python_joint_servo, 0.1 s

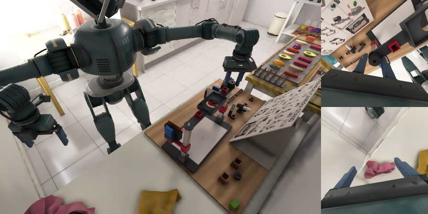R joints 117 82 -101 119 100 -102 67, 350 -371 1018, 1 0 -100, 50 87 0, 110. L joints 101 59 -84 81 93 -106 166, 499 387 1052, 1 0 -100, -60 -80 -1, 38. Torso joints 362. Base. Camera 854 -231 1544, -59 39 -71, 55 84 0
right.servo_j([2.042, 1.438, -1.767, 2.084, 1.752, -1.774, 1.177])
right.gripper.move(0.110)
left.servo_j([1.770, 1.024, -1.469, 1.420, 1.629, -1.842, 2.905])
left.gripper.move(0.038)
torso.move(0.362)
base.move(0.000, 0.000, 0.000)

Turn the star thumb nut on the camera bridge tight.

left.servo_j([1.769, 1.024, -1.466, 1.420, 1.628, -1.843, 2.861])
left.gripper.move(0.018)
